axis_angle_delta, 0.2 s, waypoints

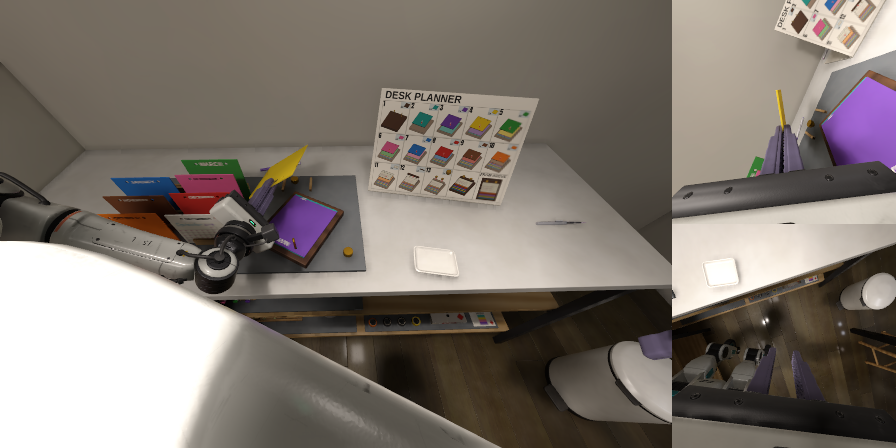R 350 -320 1031, 0 0 -100, 0 -100 0, 30. L 466 355 953, 95 28 -16, 3 -57 -82, 2. Base. Head 24 52. Camera 139 31 1343, 57 25 -78, 41 -91 0

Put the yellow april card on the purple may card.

right position: 0.0 0.0 0.0; rotation: -0.77 0.56 0.32 0.2
left position: -5.6 -4.7 -4.0; rotation: 0.81 -0.01 -0.58 33.5; gripper: 0.0
base: 0.0 0.0 0.0
head: -0.1 -0.6
